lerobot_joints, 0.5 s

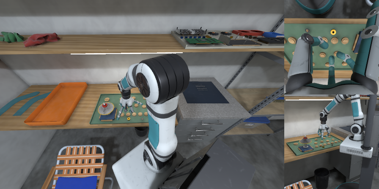R joints 7 5 129 0 46 -9, 448 -46 144, 0 0 -100, 100 3 0, 31, tips 0 -27 134, 113 -36 129, 13 17 132, -13 17 132, -113 -37 129. Torso joints 632. Base. Camera 7 138 781, 57 -42 -71, -59 -81 0
{"j1.pos": 7.1, "j2.pos": 5.1, "j3.pos": 128.7, "j4.pos": 0.3, "j5.pos": 46.0, "j6.pos": -9.2, "grip.pos": 20, "thumb_x.pos": 0.0, "thumb_y.pos": -27.1, "thumb_z.pos": 133.8, "index_x.pos": 112.7, "index_y.pos": -36.3, "index_z.pos": 129.4, "middle_x.pos": 13.0, "middle_y.pos": 17.4, "middle_z.pos": 132.4, "ring_x.pos": -12.8, "ring_y.pos": 17.4, "ring_z.pos": 132.1, "little_x.pos": -112.9, "little_y.pos": -36.7, "little_z.pos": 129.1, "t1.pos": 632.1, "forward.pos": 0.0, "left.pos": 0.0, "turn_left.pos": 0.0}

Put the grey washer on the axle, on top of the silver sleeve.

{"j1.pos": 13.0, "j2.pos": 4.3, "j3.pos": 134.6, "j4.pos": -0.1, "j5.pos": 41.3, "j6.pos": -12.9, "grip.pos": 17, "thumb_x.pos": 0.0, "thumb_y.pos": -22.3, "thumb_z.pos": 133.2, "index_x.pos": 112.0, "index_y.pos": -36.2, "index_z.pos": 129.7, "middle_x.pos": 13.4, "middle_y.pos": 17.4, "middle_z.pos": 132.8, "ring_x.pos": -12.8, "ring_y.pos": 17.4, "ring_z.pos": 133.1, "little_x.pos": -113.4, "little_y.pos": -36.6, "little_z.pos": 128.5, "t1.pos": 632.1, "forward.pos": 0.1, "left.pos": 0.0, "turn_left.pos": 0.0}
